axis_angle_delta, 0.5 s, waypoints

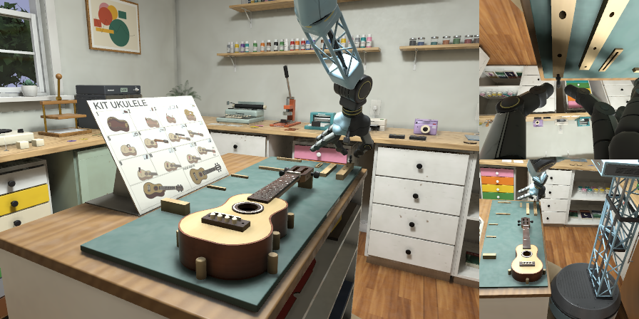R 455 -299 80, 6 -58 -81, 100 1 7, 19, tips 0 -22 176, 30 125 156, 0 20 178, -30 121 160. Base. Camera 256 908 307, 46 -86 -22, -88 -47 1

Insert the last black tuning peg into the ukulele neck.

position: 0.0 -1.1 -1.5; rotation: 0.43 -0.58 0.69 0.7; gripper: 1.9; index: 0.0 0.0 0.0; middle: 0.0 0.0 0.0; ring: 0.0 0.4 -0.4
base: 0.0 0.0 0.0
